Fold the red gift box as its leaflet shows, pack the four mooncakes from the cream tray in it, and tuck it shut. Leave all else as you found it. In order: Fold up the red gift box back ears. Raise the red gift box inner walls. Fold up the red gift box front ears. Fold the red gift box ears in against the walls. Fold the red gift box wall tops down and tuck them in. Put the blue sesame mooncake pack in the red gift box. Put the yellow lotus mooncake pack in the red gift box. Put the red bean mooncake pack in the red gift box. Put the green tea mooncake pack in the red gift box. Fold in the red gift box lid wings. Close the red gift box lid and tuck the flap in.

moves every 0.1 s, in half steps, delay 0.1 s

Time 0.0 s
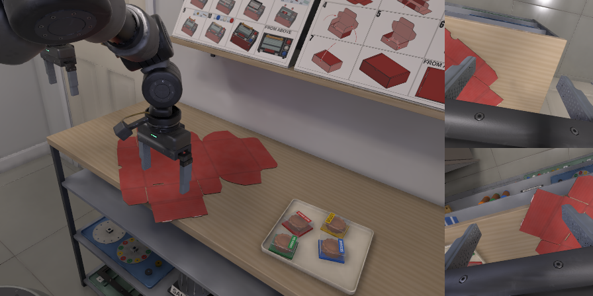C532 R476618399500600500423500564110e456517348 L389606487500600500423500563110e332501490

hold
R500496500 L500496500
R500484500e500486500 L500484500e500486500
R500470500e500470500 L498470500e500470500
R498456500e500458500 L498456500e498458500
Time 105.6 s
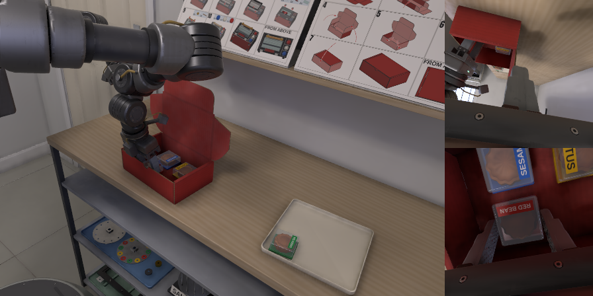C532 R455655461518596520575500434058e490555425 L439622511558564450566500575000e337569549

hold
hold
R500484500
R500456500
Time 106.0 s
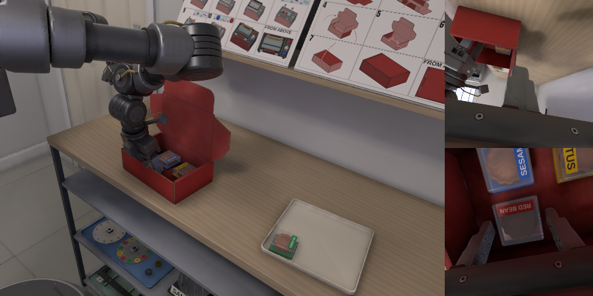C532 R455655461518596520575500434070e490555425 L439622511558564450566500575000e337569549

R498430500
R498412500
R508416492
R529436474e521440462
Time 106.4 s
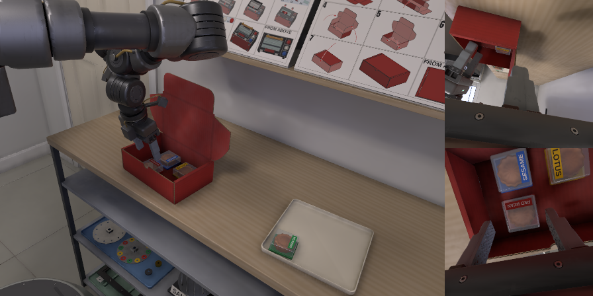C532 R455639461518596521575500434070e491545426 L439622511558564449566500575000e337569549

R553460457500498500506e538462425
R579482440500496500500e550484382
R594496431500494500500e548496353
R601498429500492500500
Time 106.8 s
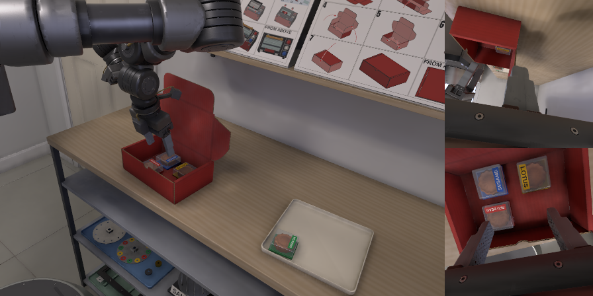C532 R468632451518596521576500436076e498536411 L439622511558564449566500575000e337569549

R598496430500492500500
R596496430500492500500
R597498428500492500500e499500360
R597498428500492500500
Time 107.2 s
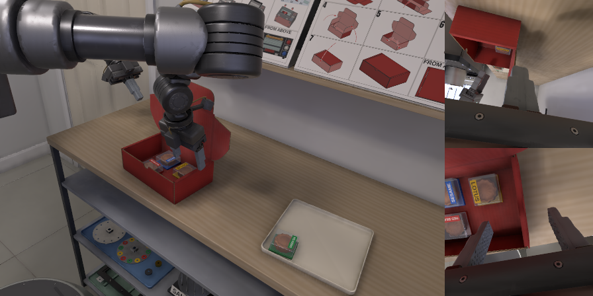C532 R489632437516596522580501440076e504537377 L439621511558564450566500575000e337569549

R596500430500492498500
R597506428500492498500
R593512427500492500500
R590518422498492500500
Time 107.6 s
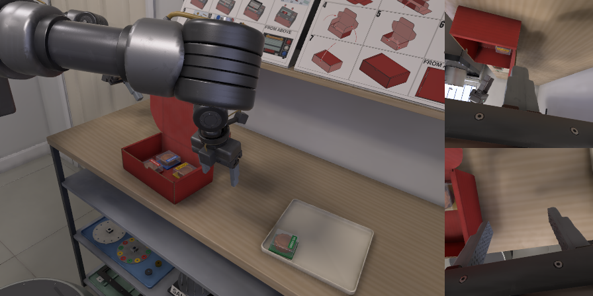C532 R509632421515596523583501445076e501538352 L439622511558564450566500575000e337569549

R590524422498492498500
R587528424500492498500
R585530423500492500500
R586530421500492500500e493504484
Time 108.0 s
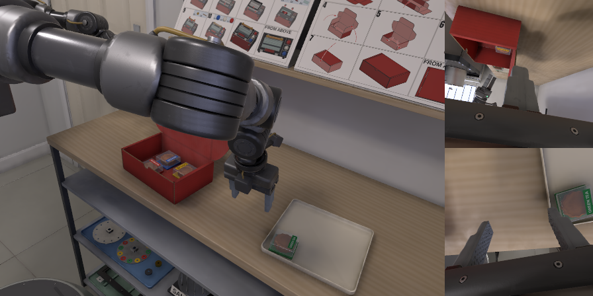C532 R528638405513596524586501450076e496541340 L439621511558564450566500575000e337569549

R578526430500494498500e499504496
R564520445500496498500
R540514462498496498500
R518506484
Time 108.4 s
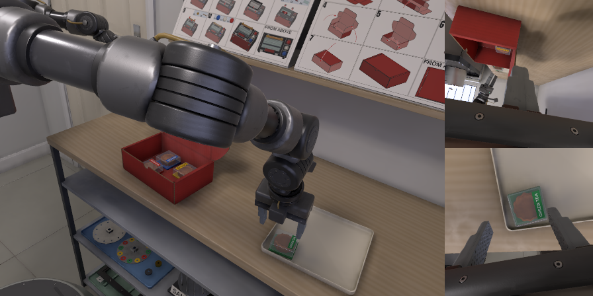C532 R543643392512596525589501453076e496542339 L439621511558564450566500575000e337569549

hold
hold
hold
R503524507500496500500
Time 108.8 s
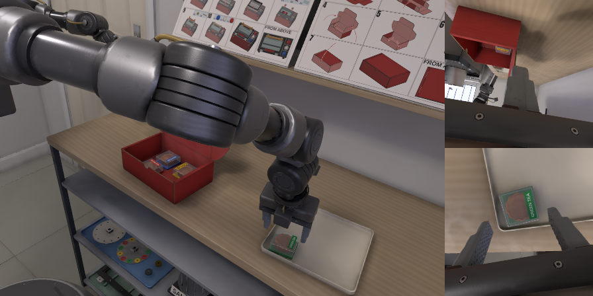C532 R544643391513596524589500454076e496543339 L439621511558564450566500575000e337569549

R507546514500494500500
R507556516
R507548514500498500500
R503528507
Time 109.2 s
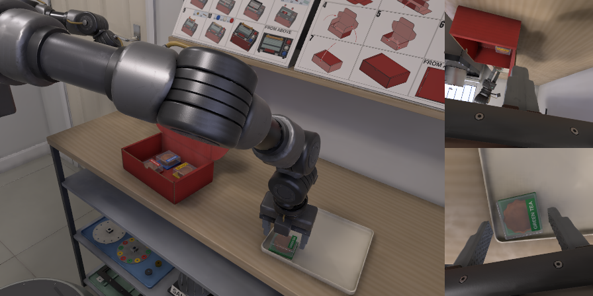C532 R546652393512596525590500457076e498546345 L439622511558564450566500575000e337569549

hold
hold
R500498500500500500479
hold
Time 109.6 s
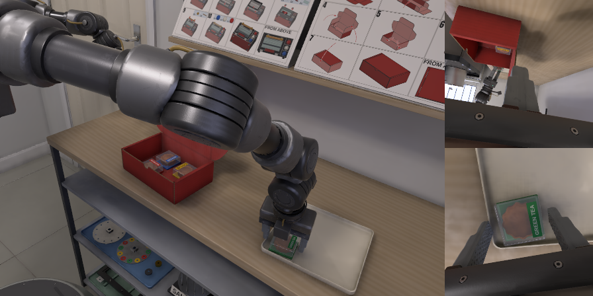C532 R546655394512596525590500457076e499548347 L439621511558564450566500575000e337569549

hold
hold
hold
hold
R495464493
